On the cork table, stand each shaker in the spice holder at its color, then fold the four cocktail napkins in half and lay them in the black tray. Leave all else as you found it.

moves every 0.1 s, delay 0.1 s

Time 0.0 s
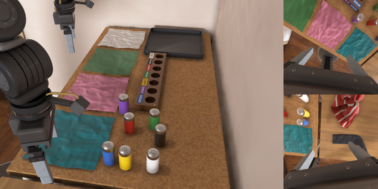C536 R445604338500600500518500402110e391514313 L429604469500600500518500402110e384499505

hold
R500498500 L500498500
R500493500e500494500 L500493500e500494500
R500486500e500486500 L500486500e500486500
R499479501e500479500 L499480500e500479500
R499474500e499476501 L499475500e499476500
R499472500e498475501 L499472500e498475500
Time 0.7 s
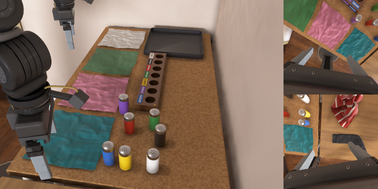C536 R445598338500600500518500402110e390508313 L429598469500600500518500402110e384492505

R500472500e499475501 L500472500e498475501
R500475500e500476501 L500474501e499476500
R500478500e501477500 L500478501e500477500
R500478500e501477500 L500478500e501477500
R500477500e501477500 L500478500e501477500
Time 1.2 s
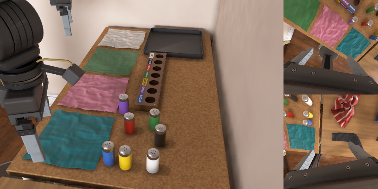C536 R445586338500600500518500402110e390496313 L429586469500600500518500402110e383481505

R500476500e500476500 L500476500e500476500
R500477500e500477500 L500477500e500477500
R500477500e500477500 L500477500e500477500
R500478500e500478500 L500478500e500477500
R500478500e500478500 L500478500e500477500
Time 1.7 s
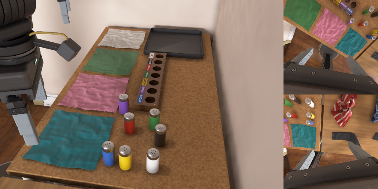C536 R445575338500600500518500402110e390485313 L429574469500600500518500402110e383469505

R500477501e500477500 L500477500e500477500
R499478501e500477500 L500478500e501477500
R499481500e502479499 L500481500e503478500
R500488500e502485498 L499488501e503484500
hold
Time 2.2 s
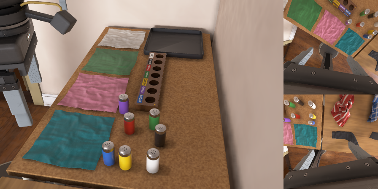C536 R445565338500600500518500402110e391475313 L429564469500600500518500402110e384459505

R500499500 L500499500
hold
hold
hold
hold
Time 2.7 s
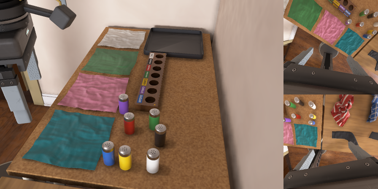C536 R445564338500600500518500402110e391475313 L429564469500600500518500402110e384459505

R500500500
R502503499501498499500
R504509498502496497500
R507514497504494494500e496511487
R509520496505492492500e494516482
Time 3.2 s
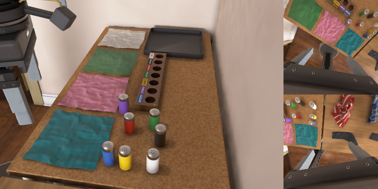C536 R446566338502600502521501402110e390477310 L429564469500600500518500402110e384459505

R512525496507491489500e492521478
R514530497508489487500e490529473
R516533499509489484500e488534470
R517536503510488481500e486541468
R518538507510489478500e484548467
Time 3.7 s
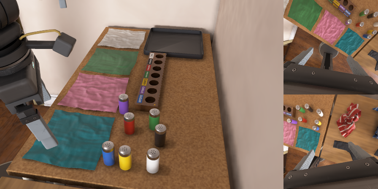C536 R453580336521597516538507408110e385491298 L429564469500600500518500402110e384459505

R518538511510491476500e484555469
R518536515509494474500e483561471
R517533518509497473500e481566474
R515531520508501473500e482571479
R513527521507505474500e482575484
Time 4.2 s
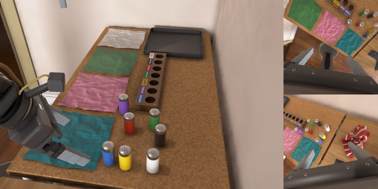C536 R461597342554578533550502414110e377519285 L429564469500600500518500402110e384459505

R511522520505510475500e481578491
R511515517504514476500e482580497
R513505513502518477500e485580505
R513496503499522481500e487578512
R513489494497526485500e491577519
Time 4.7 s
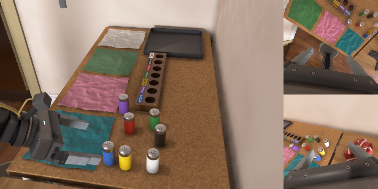C536 R467605350585548522531490405110e370556285 L429564469500600500518500402110e384459505

R509487484496528491500e495571524
R502490479496528497500e498566529
R495496478498525504500e500558531
R489505483501521510500e502553533
R485512490504516513500e504547534
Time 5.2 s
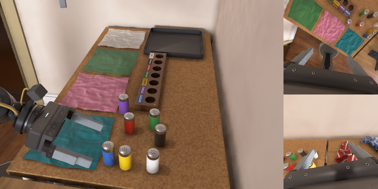C536 R468601342589543482488484402110e369585297 L429564469500600500518500402110e384459505

R483517498506511515500
R482519506508507516500e506534531
R482519512509503516500e507528528
R483518517510500514500e507523526
R485515518509498512500e507516521
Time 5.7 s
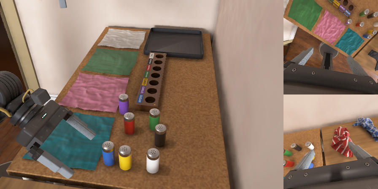C536 R460610344572566479479491403110e372601311 L429564469500600500518500402110e384459505

R488513518508497510500e505513517
R491509514506497507500
R494505510504498504500
R497502505
R499500502501500501500
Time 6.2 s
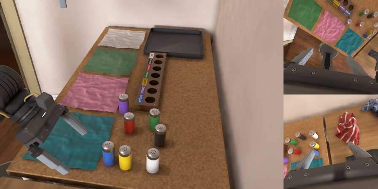C536 R455614351564576489484500401110e373605317 L429564469500600500518500402110e384459505

R500500500
hold
hold
hold
L500502499500499500500
L500505497499498500500
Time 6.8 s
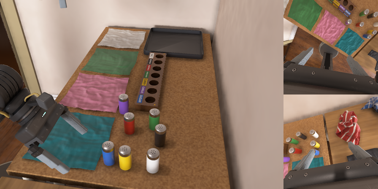C536 R455614351563577490483500401110e373606318 L429564469500600500519500402110e384459505

L501510493498496500500
L501514490497493500500
L501520486496490500500
L501524482494488500500
L500528478493485500500
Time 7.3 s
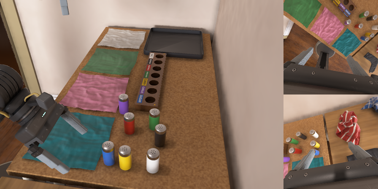C536 R455614351563577490483500401110e373606317 L430571464500600495530495405110e390464505

L499531475492482501500e526527508
L497534471490480501500e528532509
L495536467489477503500e530537509
L493537463487474504500e530541508
L490536459486472506500e530547507
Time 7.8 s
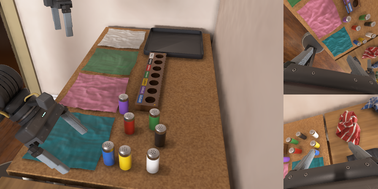C536 R455614351563577490483500401110e373605317 L428588449501598479562483423110e404480508

L488535456484469507500e529551508
L485533454483466510500e527555507
L484531453482463512500e525559507
L482528452481460515500e522565507
L482523452479458518500e518568507
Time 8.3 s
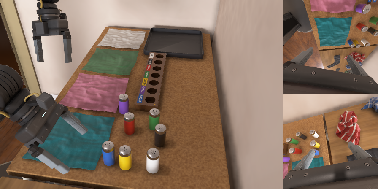C536 R455614351563577490483500401110e373606318 L421603427504589455595483475110e416506511

L483517454478456521500e513570507
L486511457477453524500e508573508
L489506461476452526500e503576507
L494502466474450529500e498574508
L497500474474449531500e492574506
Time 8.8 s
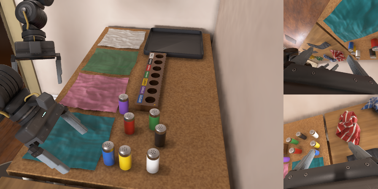C536 R455614351563577490483500401110e373606318 L415609407517571431584526548110e420540514

L502498482473448533500e486573505
L504499489473448534500e481573504
L507501498473449534500e476571504
L507504505473449534500e472567502
L508507513473450534500e468563502
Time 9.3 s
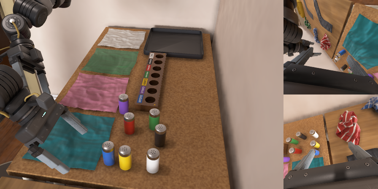C536 R455614351563577490483500401110e373606317 L417609403543556429498579562110e411574516

L507511519474450533500
L505514525475451531500
L503517529477453528500e461550499
L500520533478454526500e460544500
L497520534480456524500e463536499
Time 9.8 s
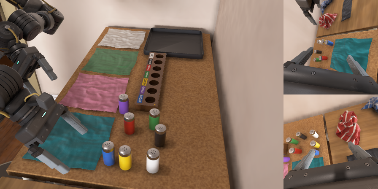C536 R455614351563577490483500401110e373606317 L419616415564559450431572497110e392600516

L493522535481457522500e462534498
L490521535484460519500e464528497
L489521534487463516500e466525497
L487520531489467514500e468521497
L487518529491470512500e471518498
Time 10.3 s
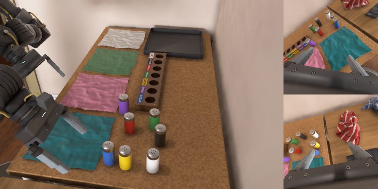C536 R455614351563577490483500401110e373606317 L415626431567570477435541436110e375614515

L486516526492474510500e474515498
L487513522494478507500e478512498
L489511517496482505500e482509498
L492508513497487504500
L495505509498491503500
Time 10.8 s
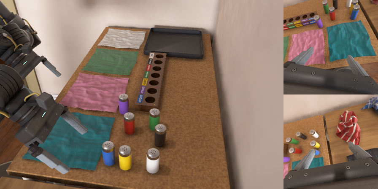C536 R455614351563577490483500401110e373606317 L409633441563577492457527413110e365619514

L497502505
hold
hold
hold
B500500502
L500500500 B500500507
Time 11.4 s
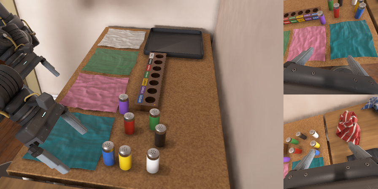C536 R455614352563577490484500401110e373606318 L409633443563578494461525412110e364620515

B500500516
B500500525
L500500501 B500500534
R500500502 B500500542
L500500501500499500500 B500500550
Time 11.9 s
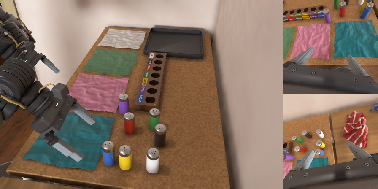C536 R462614365564577496493500400110e384606323 L408633451563578500469525408110e356620518

B500500556
R501499501 B500500563
B500500569
B500500574
L499500501 B500500579
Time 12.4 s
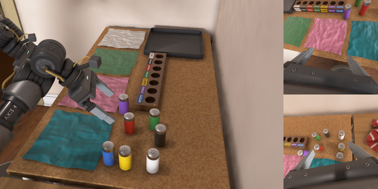C536 R475614399563577510516500401110e409606341 L402633471561578515492526404110e336620524

R499500501 B500500582
B500500585
B500500586
B500500588
B500500587
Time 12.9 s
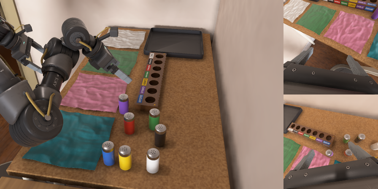C536 R478614448557577529545500411110e433605372 L387633494554578533521525406110e308620525

B500500586
B500500585
B500500582
B500500579
B500500574
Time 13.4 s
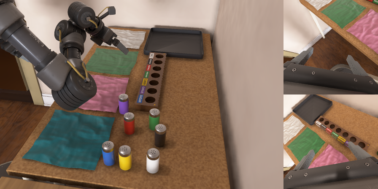C536 R467614494546577544569500428110e447605408 L367633511542578547548525416110e282620517

B500500570
B500500562
R500500499 B500500556
B500500549
R501500499 B500500542
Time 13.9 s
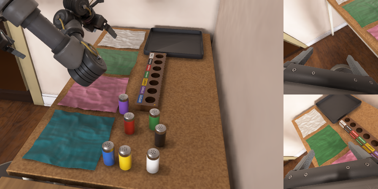C536 R451615524535577553583500445110e449605436 L349633519530578555565525428110e265620507

B500500533
L501500500 B500500525
R501500499 B500500517
R501500498
B505500502
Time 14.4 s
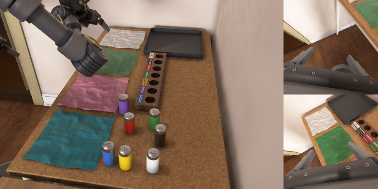C536 R444615535531577556588500452110e449606446 L342633521526578557571525434110e260620502

B514500499
L501500501 B527500500
B539500500
L501501504499501500500 B549500500
L500501503 B557500499
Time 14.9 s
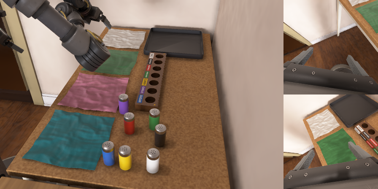C536 R446614549531577556588500452110e451606461 L345633536526578558571526434110e262620517

R500500501 B564500499
B568500500
B569500500
B568500500
B563500500
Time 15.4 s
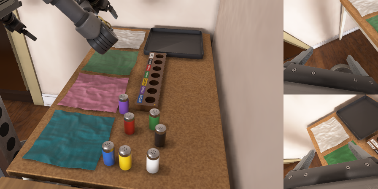C536 R452615583531577556588500452110e457606495 L350633570526578557570525433110e267620551

B558500500
B550500500
B541500500
B529500500
B517500500
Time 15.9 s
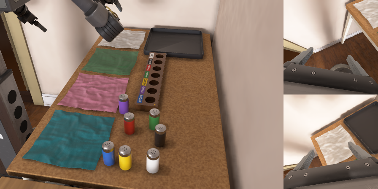C536 R455615608531577556588500452110e460606519 L354633594526578557570525433110e271620575

hold
hold
hold
hold
hold
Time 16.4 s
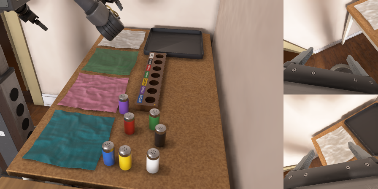C536 R455614608531577556588500452110e460606520 L354633594526578557570525433110e271620576

hold
hold
hold
B504500500
B515500500
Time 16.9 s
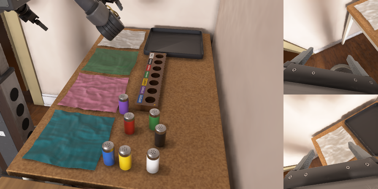C536 R455614608531577556588500452110e461606520 L354633595526578557570525433110e271620576

B528500500
B535500500
B531500500
B518500499
B506500496
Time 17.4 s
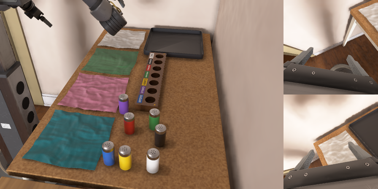C536 R458615624531577556588500452110e463606534 L357634611526578556570525433110e273620590

B501500490
B503500483
B507500475
R502503504 B510500467
B513500460
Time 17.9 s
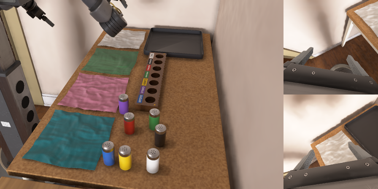C536 R465615616535577554584500446110e464606528 L363633610530578555565525429110e279620596

B514499453
L500499497 B516499446
L501500499 B517499441
R501500501 B519499437
R501500501 B520499431
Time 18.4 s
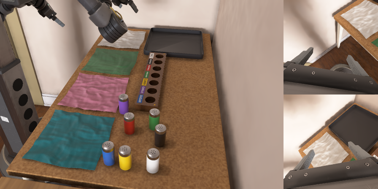C536 R482614597544577546572500431110e464606510 L381633610540578548550525417110e296620614

B522498425
R500500498 B523498421
B524498420
B525498418
L500500500 B526498414
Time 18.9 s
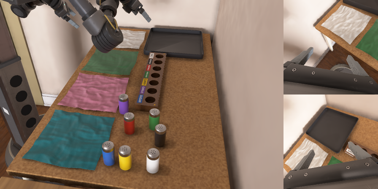C536 R501614563556577532549500413110e459606485 L408633605552578535525525407110e327620632

B526498413
B526498412
B526498412
B526498413
B526498414
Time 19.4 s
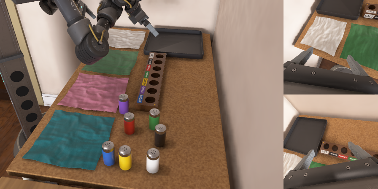C536 R509615522563577513520500402110e445606461 L434633591560578517495525403110e366620642

B525498415
B524498418
B523498422
B522498427
B521498430
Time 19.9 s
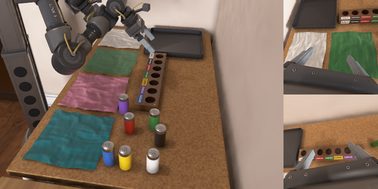C536 R505615483564577494491500400110e426606444 L453633571563578499467525409110e402620639

B519498436
B518498441
B516499448
B514499454
R500499501 B512499460
